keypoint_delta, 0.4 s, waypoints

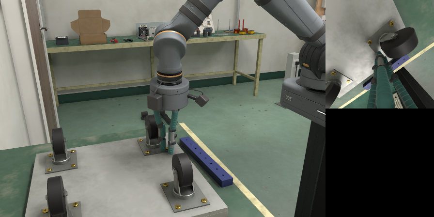R 8 389 715, -2 100 10, -39 -10 92, 14. Base. Camera 1215, -1 36 93, 100 2 0

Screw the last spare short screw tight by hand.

R490500498495499513526501489 B500500500
